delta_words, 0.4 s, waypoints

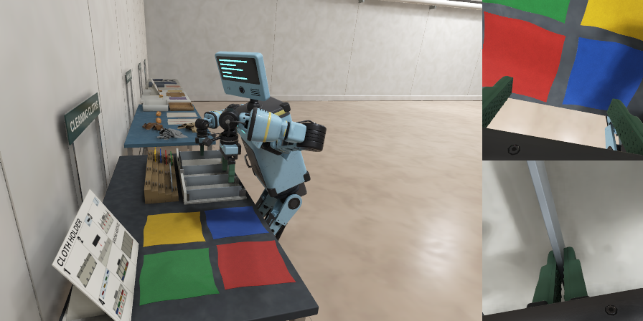R -246 666 1940, -1 100 0, 25 0 -97, 5. L -34 432 1042, 0 100 0, -24 0 97, 110. Base. Camera 743, 1 34 94, 100 -4 0

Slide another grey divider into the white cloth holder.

R down 6 close 5 B500500500
